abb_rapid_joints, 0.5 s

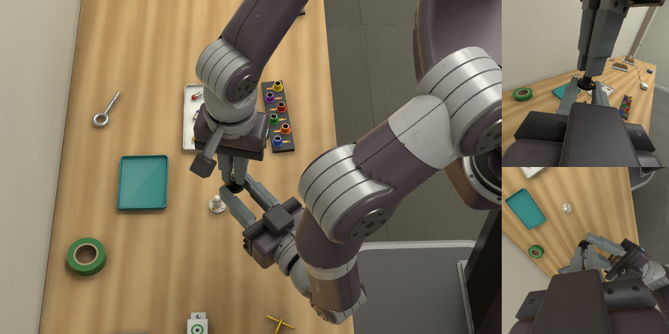R joints -40 40 20 71 0 48 144, 431 126 1071, 0 1 -100, -97 24 0, 10. L joints 27 50 55 85 -80 -91 -9, 428 131 1029, 61 -79 -1, -79 -61 0, 28. Torso joints 852. Camera 402 792 2088, 0 -55 -83, -100 2 -2
T_ROB_R: MoveAbsJ [-40.2,39.6,20.3,71.3,0.5,48.3,144.0], vmax, fine, tool0;
T_ROB_R: g_MoveTo 9.7;
T_ROB_L: MoveAbsJ [27.1,49.7,54.6,84.6,-79.6,-91.1,-9.0], vmax, fine, tool0;
T_ROB_L: g_MoveTo 28.4;
Set_torso [851.9];

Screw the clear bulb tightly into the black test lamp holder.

T_ROB_R: MoveAbsJ [-40.2,39.5,20.4,71.3,0.6,48.3,165.9], vmax, fine, tool0;
T_ROB_R: g_MoveTo 7.9;
T_ROB_L: MoveAbsJ [27.1,49.7,54.6,84.7,-79.5,-91.0,-8.9], vmax, fine, tool0;
T_ROB_L: g_MoveTo 0.0;
